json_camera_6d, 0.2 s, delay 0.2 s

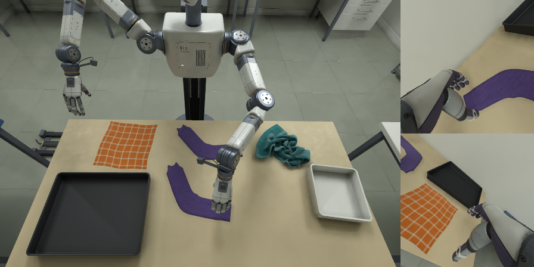R -547 -143 969, -2 54 84, 0 84 -54, 96, tips 15 -12 123, 21 106 124, 4 106 125, -13 107 122, -28 104 102. L 69 279 873, -2 54 84, 16 -83 54, 67, tips 15 -5 125, 21 -87 126, 4 -87 126, -12 -86 122, -27 -88 109. Base. Camera 992, 2 -54 -84
{"right": {"position": [-0.547, -0.143, 0.969], "rotation": [1.000, 0.011, 0.014, -0.002, 0.841, -0.540], "gripper": 0.096, "thumb": [0.015, -0.012, 0.123], "index": [0.021, 0.106, 0.124], "middle": [0.004, 0.106, 0.125], "ring": [-0.013, 0.107, 0.122], "little": [-0.028, 0.104, 0.102]}, "left": {"position": [0.069, 0.279, 0.873], "rotation": [-0.986, -0.149, 0.071, 0.164, -0.826, 0.540], "gripper": 0.067, "thumb": [0.015, -0.005, 0.125], "index": [0.021, -0.087, 0.126], "middle": [0.004, -0.087, 0.126], "ring": [-0.012, -0.086, 0.122], "little": [-0.027, -0.088, 0.109]}, "base": [0.000, 0.000, 0.000]}

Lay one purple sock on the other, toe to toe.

{"right": {"position": [-0.547, -0.143, 0.969], "rotation": [1.000, 0.011, 0.014, -0.002, 0.842, -0.540], "gripper": 0.096, "thumb": [0.015, -0.012, 0.123], "index": [0.021, 0.106, 0.124], "middle": [0.004, 0.106, 0.125], "ring": [-0.013, 0.107, 0.122], "little": [-0.028, 0.104, 0.102]}, "left": {"position": [0.107, 0.324, 0.894], "rotation": [-0.981, -0.172, 0.093, 0.195, -0.814, 0.548], "gripper": 0.056, "thumb": [0.015, -0.011, 0.125], "index": [0.021, -0.083, 0.126], "middle": [0.004, -0.083, 0.126], "ring": [-0.012, -0.083, 0.122], "little": [-0.027, -0.084, 0.109]}, "base": [0.000, 0.000, 0.000]}
